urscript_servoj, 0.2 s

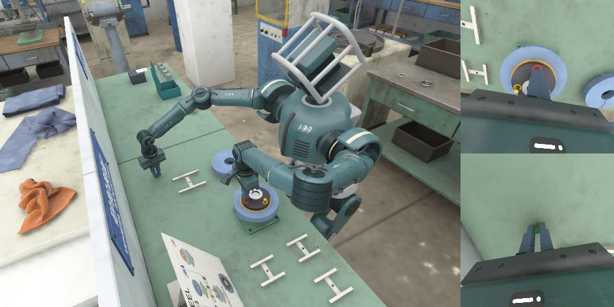R joints 93 38 -121 51 -69 70 87, 588 -386 22, 0 -1 -100, -98 -19 0, 11. L joints 112 22 -107 118 -75 73 90, 342 37 143, 1 0 -100, -2 -100 0, 0. Torso joints 369. Base. Camera 659 649 912, -31 -71 -63, -89 45 -6
servoj([1.6272, 0.6648, -2.1147, 0.8863, -1.2026, 1.2141, 1.5239]) # right
rq_move(229) # right
servoj([1.9629, 0.3846, -1.8674, 2.0597, -1.3136, 1.2783, 1.5686]) # left
rq_move(255) # left
set_torso([0.369])
set_base([0.000, 0.000, 0.0000])

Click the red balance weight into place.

rq_move(255) # right
servoj([1.9594, 0.3837, -1.8707, 2.0603, -1.3187, 1.2751, 1.5703]) # left
rq_move(254) # left
